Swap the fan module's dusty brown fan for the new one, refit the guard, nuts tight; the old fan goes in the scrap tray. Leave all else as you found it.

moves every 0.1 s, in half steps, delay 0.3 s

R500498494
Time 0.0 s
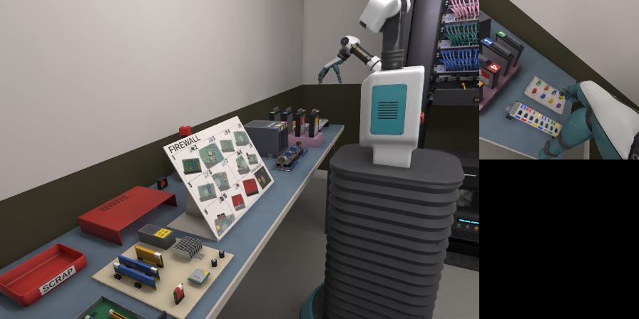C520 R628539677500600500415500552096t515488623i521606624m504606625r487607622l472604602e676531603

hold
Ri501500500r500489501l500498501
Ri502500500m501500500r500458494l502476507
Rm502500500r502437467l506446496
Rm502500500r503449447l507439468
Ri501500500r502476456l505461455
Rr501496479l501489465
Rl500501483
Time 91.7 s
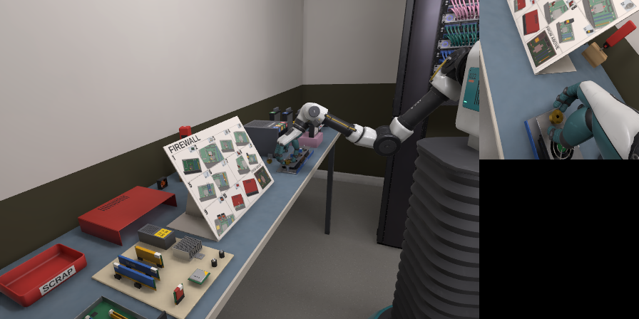C520 R543605535500600499400500499034t515522624i524572625m507571625r490540566l478539559e636585511

R501498496501622499500
R500496494501622499500
R500498494501622499500t500504500i500495500m500496500
R498496496500622497500
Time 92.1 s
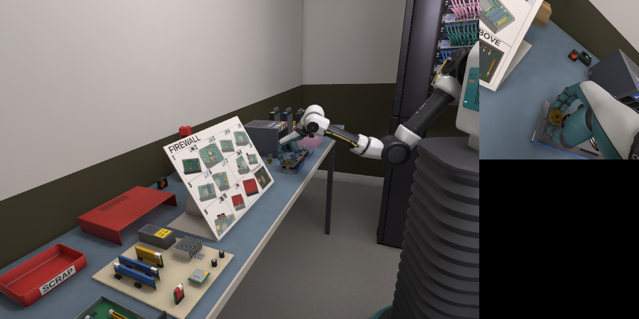C520 R543605535499600499432500573034t515522624i524572625m507571625r490540566l478539559e631585493

R500496497500620497500i500495500m500496500
R499494499501612499500t500503500i500495500m500496500
R501494499501594499500m500496500
R504494498501566499500t500503500m499500500
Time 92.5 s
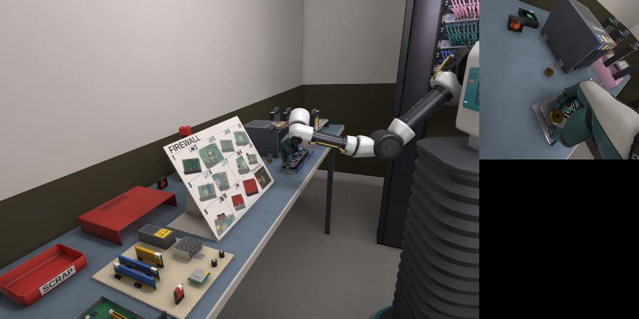C520 R543605535499600499510501599026t515526624i524567625m507568625r490540566l478539559e617573488

R504494496500532500500t500503501i499500500m500501500
R504494496500498500500t500499501i499499500m500499500
R503496497500464500500t500505499i499495499m500495499r500500499l501500499
R503498497500430500500t501512496i499491498m500492498r500500497l501500497
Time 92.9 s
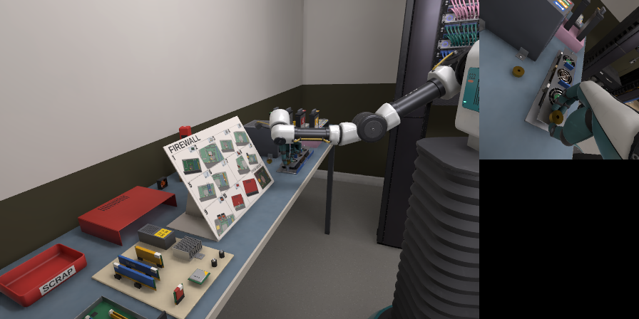C520 R543605535500600500556500583023t515528624i524565626m506567625r490540566l478539559e606560491

R503498497499402501500t501515495i499490497m500492497
R503496497500386500500t501516495i498489497r500500497
R503496497500382500500t501517494i498488496m499492496r500500497l501501498
R503496497501380501500t501518494l501501498
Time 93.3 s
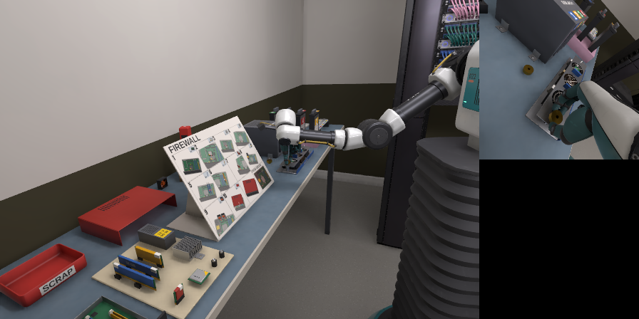C520 R543605535500600499516501599019t516530624i524564626m506564625r490540564l479539557e615572489

R503496497501378501500r500500497l501501498
R501496499501378501500i498488496m500492497r500500497l500500498
R501496499500378500500l500500498
R501496499499380501500i498488496r500501497l500500498
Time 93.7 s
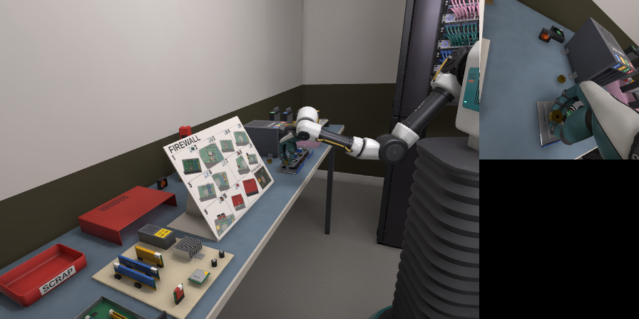C520 R543605535500600500437500578017t516531624i524564626m505563624r490540561l479540555e630585492

R501496499497380500500
R501496499499380499500
R501496499499380499500t500517494r500501499l500501499
R501496499497380500500
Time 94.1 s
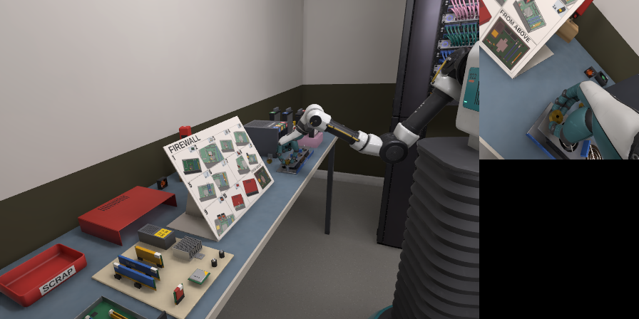C520 R543605535500600501400500505017t516531624i524563625m505563624r490541557l479540552e636585509

R501496499497384500500
R501496499497394500500i498490497m501493498r499501499l500501499
R501494499499406501500t500513496i499492498m501495498
R501494499499430501500t500505499i500497499m500498499r500501500l500500501
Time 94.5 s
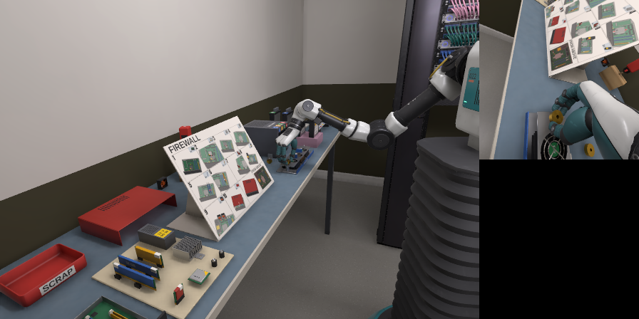C520 R543605535500600501429501430017t516530624i524563625m505563624r490541557l478541551e628574522

R501496499500456500500t500499500i500501500m499501500r501499501l500499501
R503496497501490501500t500497500i499503500m499503500
R503496497501520501500t499495500i499505500m500505500
R504496498500552500500t499494500i499507500m500507500r500499502l500500502
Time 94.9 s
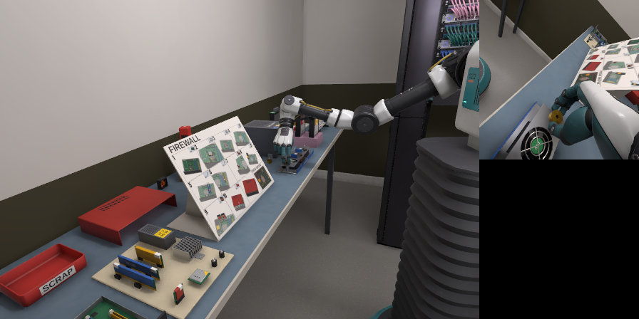C520 R543605535500600499473500404019t517529624i525564625m505563624r490542556l478541552e615560522

R503496500500576500500i500505500m501505501r499499506l501497503
R503498497500594500500t499498500m501503501l501499505
R503496497500606500500
R503496494500616500500r500500502l501500503
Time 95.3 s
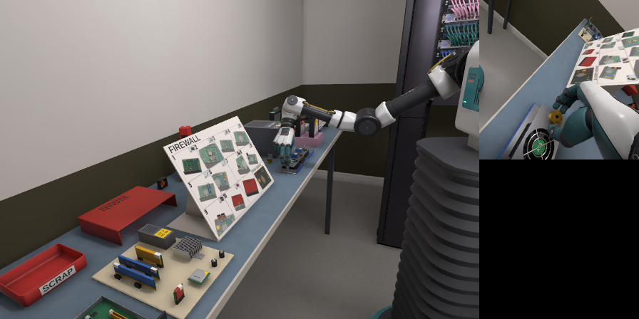C520 R543605535500600500445500416032t516523624i523571625m505570625r491540559l478540553e624569523

R503496494500620500500r500500502l500500502
R500498494500620500500r500500502l500500502
R498496496501618501500r500500502l500500502
R500498497501618501500
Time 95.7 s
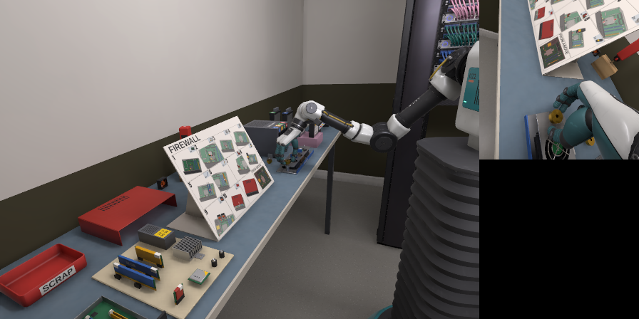C520 R544605535500600500402500480033t515523624i524571625m506571625r490540564l479539558e636583515

R501498496501620499500
R501498496500622497500
R498496496501622499500
R500498497501622499500t500504500i500495500m500495500
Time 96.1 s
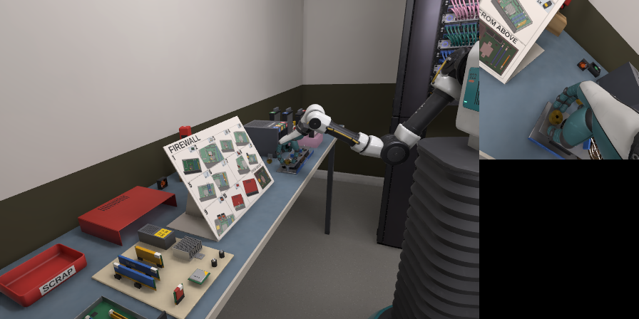C520 R543605535499600499419500559033t515523624i524571625m506571625r490540566l479539560e633586496

R500498497501622499500
R500496497500616497500i500495500m500495500
R500494497500608497500t500503501i500495500m500496500
R503494497501590499500m500499500
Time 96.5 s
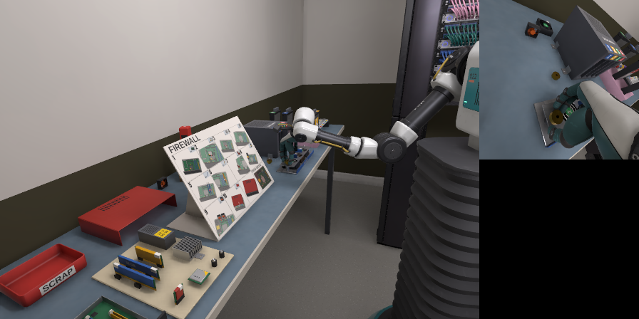C520 R543605535499600499492501600027t515525624i524568625m506567625r490540566l479539560e620577488

R503494497501562499500t500504500i500499500
R503494497500532500500i499497499m500497499
R503494497500498500500t501512497i499493498m500493498r500501498l500500498
R503496497500462500500t502519494i498489497m500489496r500500497
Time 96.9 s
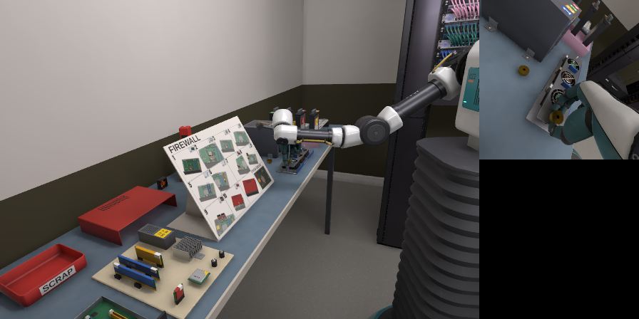C520 R543605535500600500552500585022t515528625i524565626m506566626r490540566l479539560e607561491

R503496497500428500500t502520493i498489497l501500497
R503496497500404500500t502518495r500500497
R503496497500390500500t501511497i499491498m499493498r500500497l501501497
R503496497500382500500t500512497
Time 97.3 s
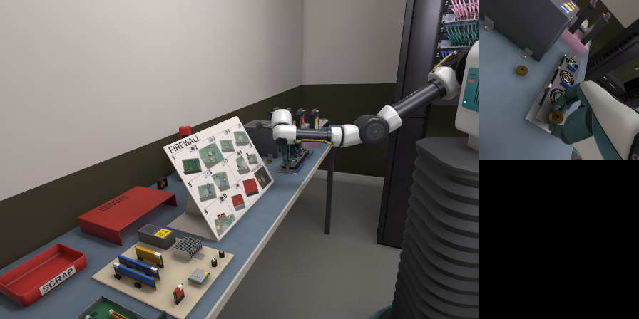C520 R543605535500600500533500594018t515530624i523564626m507563625r490540563l479539557e611568489

R503496497500378500500r500500497l500500498
R503496497501378501500t500511497i499492498m500494498l500500498
R501496499501378501500t499508498i499494498m500496498r500501497l500500498
R501498499500380500500t499506499i499495499m500497499l500501498
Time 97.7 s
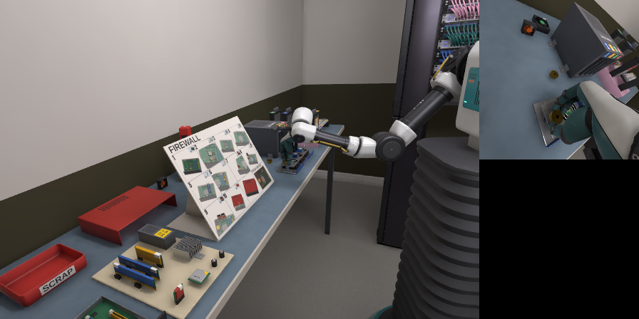C520 R543605535501600500455501589019t516530624i524564626m506563626r490540560l479540554e626582490

R501498499500378500500t499504499i500496499m500498499
R503496497499380499500t499504499m501499500r500501501l500501501
R504498498499380499500t499503499i500497499r500501502l500500502
R503498500499380499500r500500503l500499503
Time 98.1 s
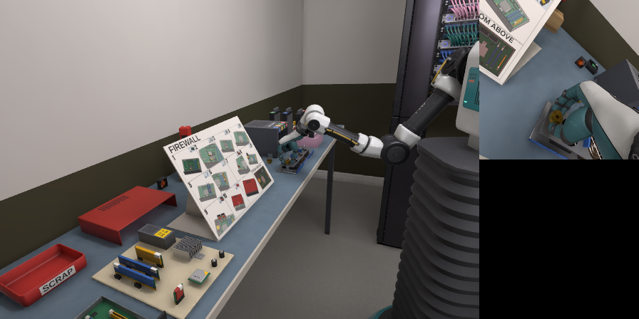C520 R543605535500600501403500525020t515528625i524563626m506563625r490541557l479541552e635586504

R503498500497382500500r500500503
R503496500497384497500t500506499i499496499m500498499
R503496500497394497500t500508498i499495499m499497499r499500500l501500500
R503496500499406499500t500506498i499496499m500498499r500500499l500501499
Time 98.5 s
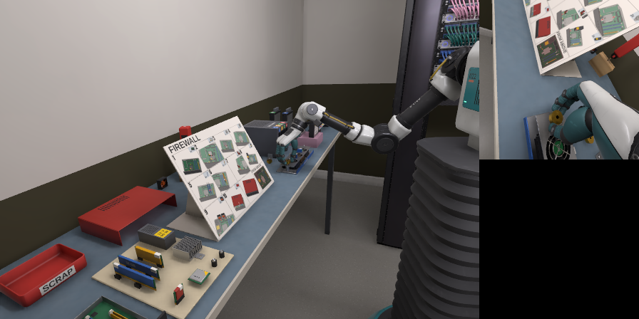C520 R543605535500600502416500445020t515528625i524563626m507563626r490541560l478540555e632578520

R503496500499430501500t500502500i500499500m500499500l500500499
R503496497500454500500t500498500i500501500m501501500r501500500l500499500
R504496498500476497500t499496500i500503500m500504500l500499501
R504496498t499494500i500505500m500506500
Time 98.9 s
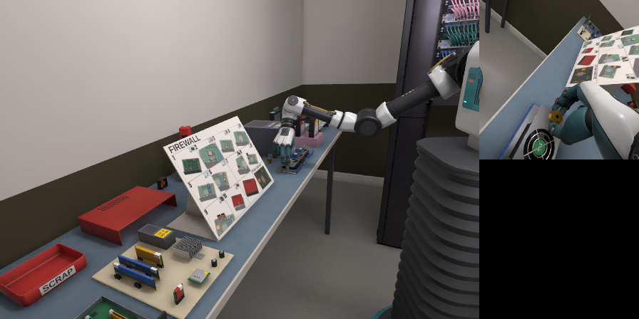C520 R543605535499600500467500406020t515528624i524564626m506563625r490541560l478540554e617563522

R504496498500498500500t500494500i500508499m500509500r499500502l500500502
Rt500497500i500505499r499499503
Rm500503500l501499502
R503496497500508500500r500499503l501500502
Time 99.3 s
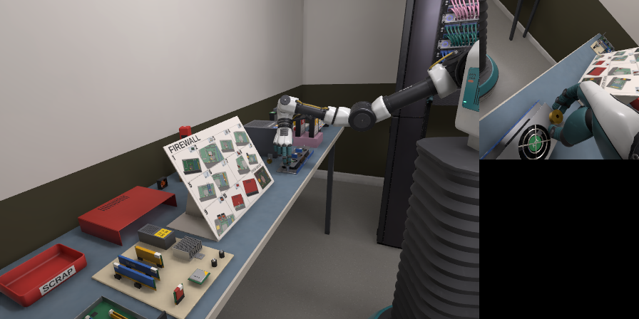C520 R543605535500600500477500403031t515523624i524569626m507569626r491541561l478539556e614558522

R503496497500520500500i500499500r500500502
R503496497500542500500m500499500r500500502l500500502
R501496499500566500500
R503496497500584500500l500500501
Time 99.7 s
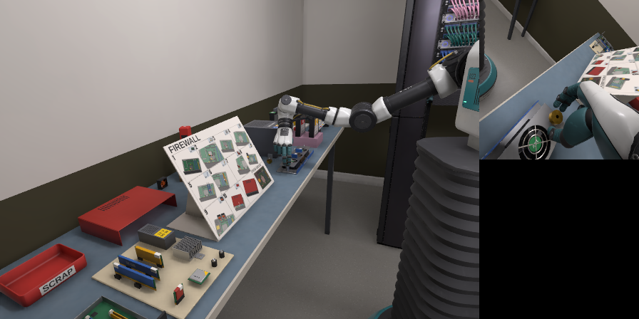C520 R543605535500600500472500404035t515522624i524572625m507572625r490540565l479539558e616561522

R504496496500600500500
R504496496500610500500
R503496494500616500500
R500496494500618500500
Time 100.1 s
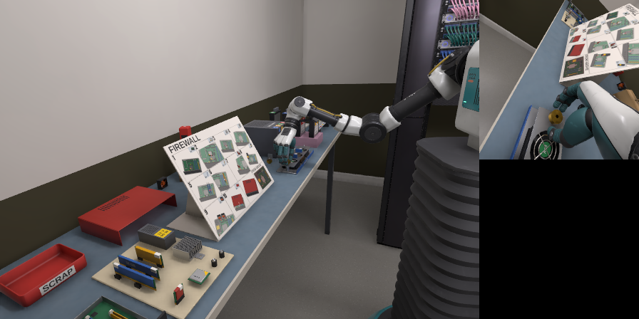C520 R543605535500600500425501434034t515522624i524571625m507571625r490540566l479539559e630575522

R498498496501618501500
R500498497501618501500
R501498496501620499500
R501498496501622499500
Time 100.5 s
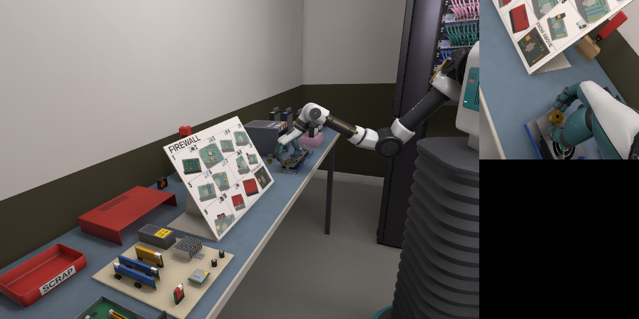C520 R543604535500600499401500510034t515522624i524571625m507571625r490540566l479539560e636586508

R498496496501624499500
R498496496501622499500t500505500i500496500m500495500
R498496496500620497500
R500496497500622497500t500505500i500496500m500494500
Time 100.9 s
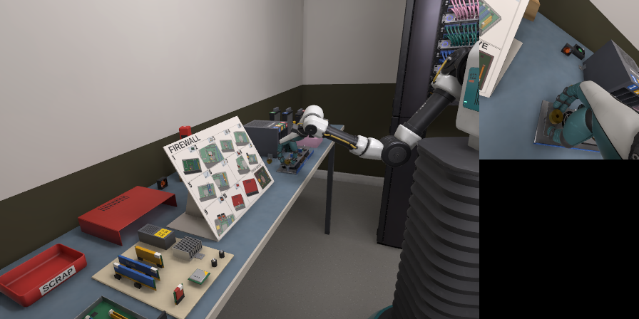C520 R543605535499600499443500582034t515522624i524571625m507571625r490540566l479539560e629584491

R500494497501614499500t500505500i500496500m500495500
R500494497501602499500t500504500i500496500
R503494497501576499500t500501500i499500500m500498499
R503494497500548500500t501508497i499497499m499494497r500500499l500500499
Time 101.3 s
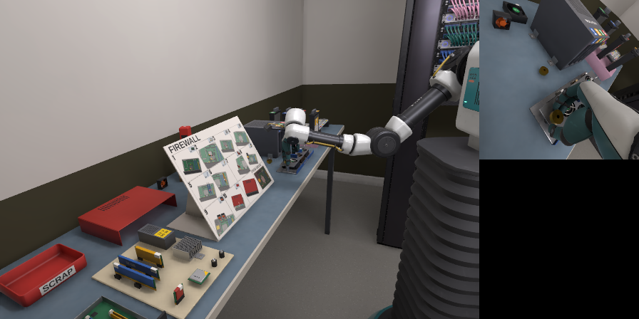C520 R543605535499600500522501598023t515528624i524566625m507566626r490540566l479539560e614571489

R503496497500512500500t502517495i499494498m499491496r500500497l501500497
R503496497500478500500t502515495m499492497
R503496497500442500500i499494498m500492497r500500497l501501497
R503496497500414500500r500500497l501501497
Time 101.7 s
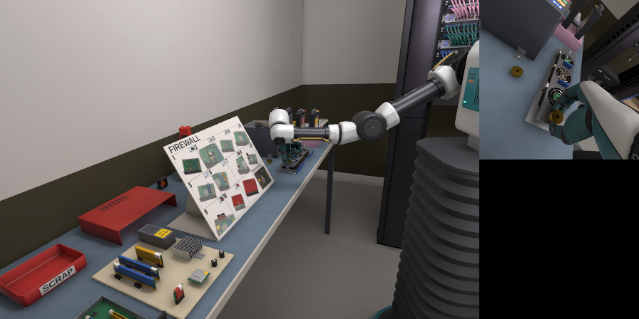C520 R543605535500600500555500583020t515530624i524565625m506565625r490540565l479539558e606560491

R501496499500394500500i499493498
R501496499501382501500r500500497l500500498
R503494500501378501500t501516495i499492498m500491497l500500498
R501494499501376501500t501519495i499491498r500501497l500500498
